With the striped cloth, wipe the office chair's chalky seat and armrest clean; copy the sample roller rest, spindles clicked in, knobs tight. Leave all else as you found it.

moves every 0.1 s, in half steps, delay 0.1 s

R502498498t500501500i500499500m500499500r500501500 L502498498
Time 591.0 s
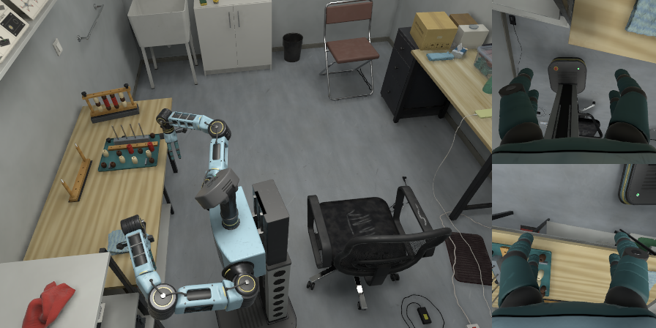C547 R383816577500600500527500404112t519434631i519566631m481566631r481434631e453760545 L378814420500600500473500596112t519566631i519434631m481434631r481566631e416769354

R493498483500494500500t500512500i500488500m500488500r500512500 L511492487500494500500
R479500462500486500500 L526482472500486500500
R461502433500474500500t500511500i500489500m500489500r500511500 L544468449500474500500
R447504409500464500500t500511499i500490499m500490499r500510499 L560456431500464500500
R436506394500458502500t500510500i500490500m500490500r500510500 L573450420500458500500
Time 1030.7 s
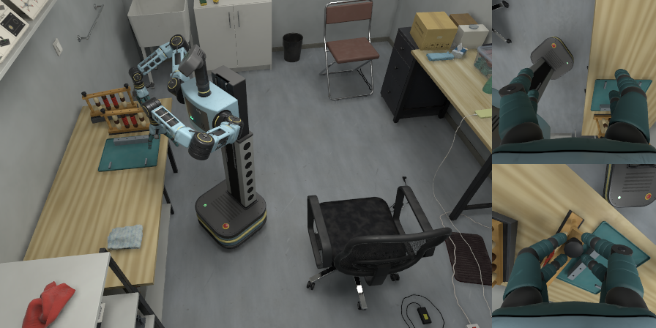C547 R323818680500600500564500423017t519484631i519517631m481517631r481483631e390737710 L382779550500600500400500492112t519566631i519434631m481434631r481566631e439739501

R502498500500508500500t500504500i500496500m500496500r500504500
R502498500500516500500t500504500i500496500m500496500r500504500
R504498500500522500500t500504500i500496500m500496500r500504500
R504498500500526500500t500499500i500495500m500496500r500504500
R502498498500528502500t500504498i500494498m500494498r500505498
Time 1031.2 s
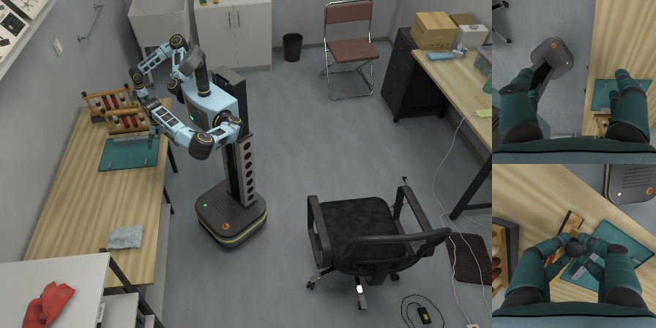C547 R323818680500600500555500417007t519489631i519512631m481512631r481488631e389736709 L382779550500600500400500492112t519566631i519434631m481434631r481566631e439739501

R502498500500528502500t500511495i500484492m500484493r500516493
R502498500500528500500t500518492i500476486m500476487r500524487
R502498500500528500500t500517492i500476486m500477487r500524486
R502496500500530500500t499514493i500477487m500478487e500500500
R502496500500530500500t499514493i500476486m500476486r500523486
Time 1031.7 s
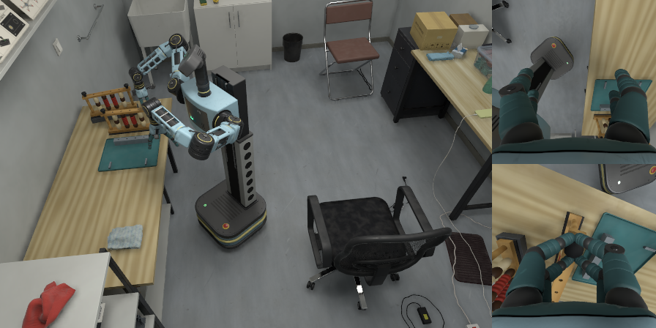C547 R323818680500600500536500407000t520494629i519507629m481507629r481493629e389735708 L382779550500600500400500492112t519566631i519434631m481434631r481566631e439739501

R502496500500530500500t499516491i500473483m500473483r500526483
R502496500500528500500t499518489i500471479m500471479r500529480
R504496500500528502500t499519489i500470479m500470479
R504496500500522502500r500528480
R504496500500518500500
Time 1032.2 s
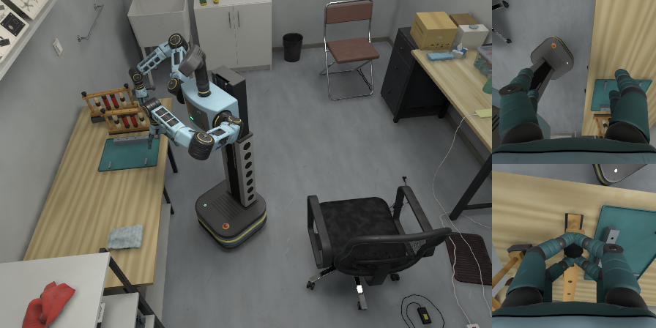C547 R323819680500600500516500401000t520495628i519505629m481506629r481495629e389734708 L382779550500600500400500492112t519566631i519434631m481434631r481566631e439740502

R504496500500514500500
R504496500500512500500
R504496500500512502500
R504496500500512500500
R502496500500512500500
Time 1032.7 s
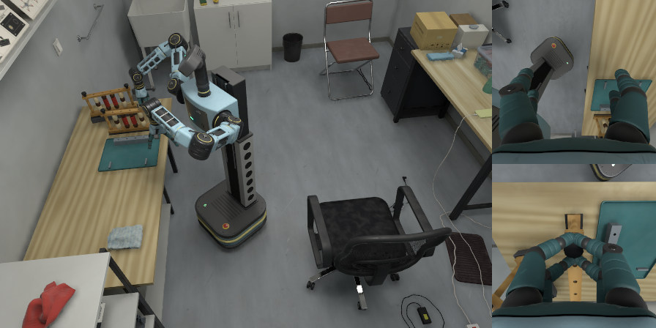C547 R323819680500600500507500400000t520495629i519504629m481506629r481496628e389734708 L382779550500600500400500492112t519566631i519434631m481434631r481566631e439740501

R502496500500512500500
R504498500500498502500
hold
R504498500500496500500
hold
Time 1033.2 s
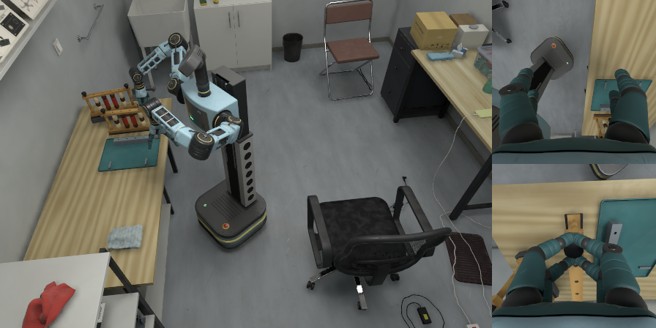C547 R323819680499600500507500400000t520494629i519504629m481506629r481496628e389733707 L382779550500600500400500492112t519566631i519434631m481434631r481566631e439740502

hold
Rt499516490i500475482m500473482r500524483
Rt499503497i500492494m500490493r500507494
Rt499486502i500513501m500511501r500486502
Rt499481503i500521503m500519502r500479503
Rt499481502i500525503m500521502r500476503
Rt499489501i500525503m500517502r500475503
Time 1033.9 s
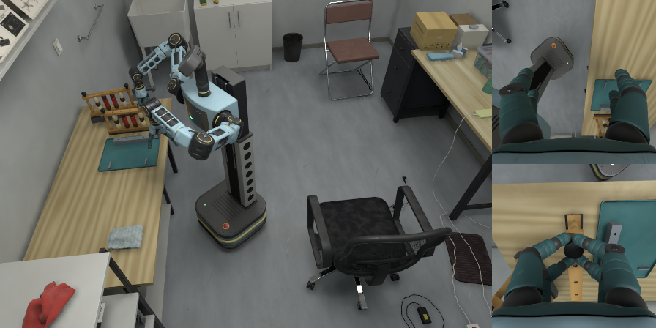C547 R323819680500600500507500400017t519480631i519514630m481517630r481486629e389733707 L382779550500600500400500492112t519566631i519434631m481434631r481566631e439740502

Rt500497500i500510501m500506501r500490501
Ri500501500m500500501r500499500
R502490500t500501500i500497500m500498500r500503500
R502474498i500497500r500503500e510504503
R494454498e509520511
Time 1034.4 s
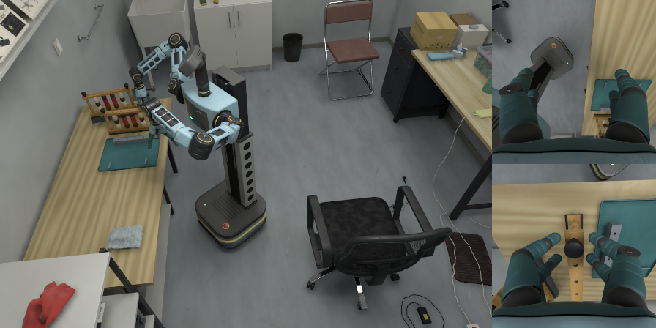C547 R323817680500600500506500400036t519474631i519527631m481526631r481473631e390733707 L382779550500600500400500492112t519566631i519434631m481434631r481566631e439740502

R476438496e496538520
R448444494500498500500i500499500e460546521
R412464493e419540511
R387486489500496500500
R375500486500496500500
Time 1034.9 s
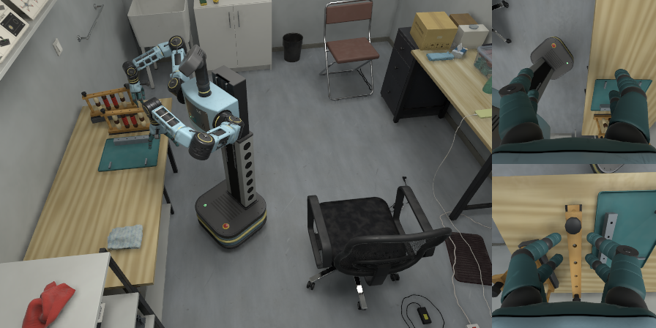C547 R313807679500600500507500400035t519474631i519526631m481526631r481474631e379741710 L382779550500600500400500492112t519566631i519434631m481434631r481566631e439739502

R373504484500496502500
R375502486502496502500
R375502486502496502500
R373502486502496504500
R371504485500496504500
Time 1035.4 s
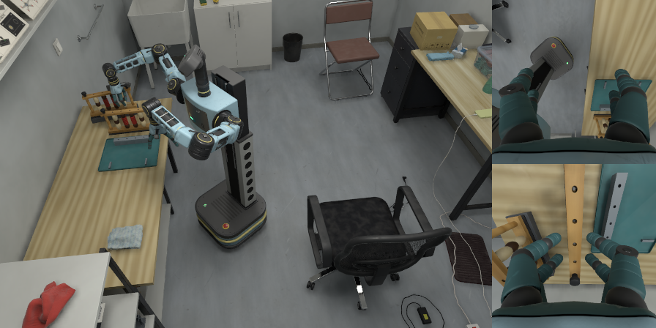C547 R284808677501600500511500401035t519474631i519526631m481526631r481474631e353753703 L382779550500600500400500492112t519566631i519434631m481434631r481566631e439739501

R373506488
R387510489500498502500
R411510489
R443506487
R473500490
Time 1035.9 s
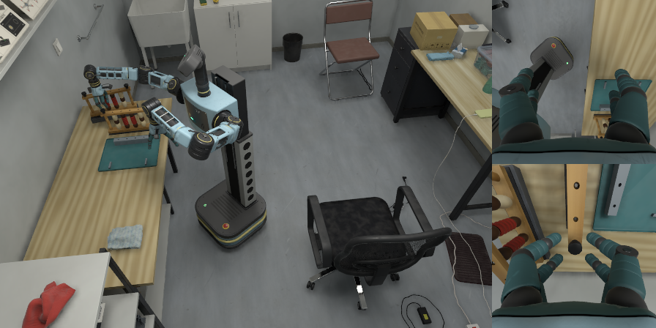C547 R259809674501600498513498401035t519474631i519526631m481526631r481474631e332773683 L381779550500600500400500492112t519566631i519434631m481434631r481566631e439739501

hold
hold
hold
R502500500
hold
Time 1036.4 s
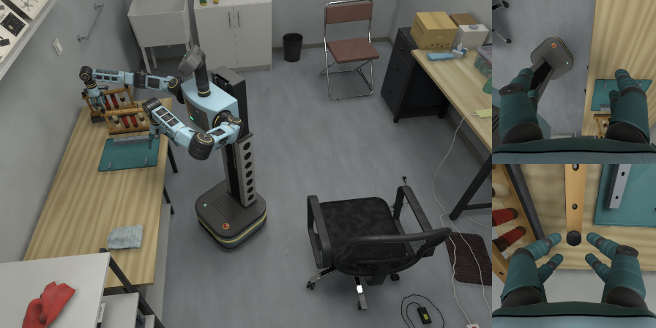C547 R256809674500600500513500401035t519474631i519526631m481526631r481474631e330773681 L382779550500600500400500492112t519566631i519434631m481434631r481566631e439739501

R504500500
R504508500
R504520500
R504526500
R504526500
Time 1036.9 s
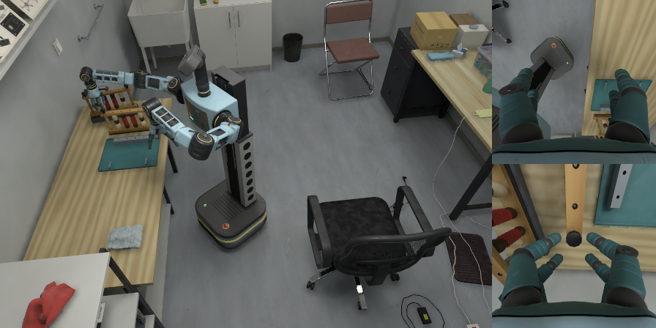C547 R256812674500600500513500401035t519474631i519526631m481526631r481474631e331774681 L382779550500600500400500492112t519566631i519434631m481434631r481566631e439739501

R504522500
R504520500
R504520498
R504518498
R504512498
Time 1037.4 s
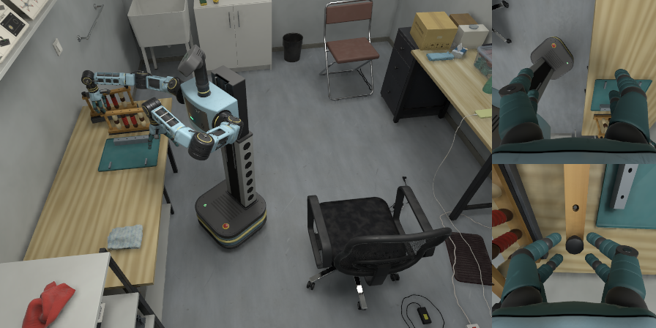C547 R256817674500600500513500401035t519474631i519526631m481526631r481474631e332775682 L382779550500600500400500492112t519566631i519434631m481434631r481566631e439739501

hold
R504500500
hold
hold
Rt500505500i500495500m500495500r500505500
hold
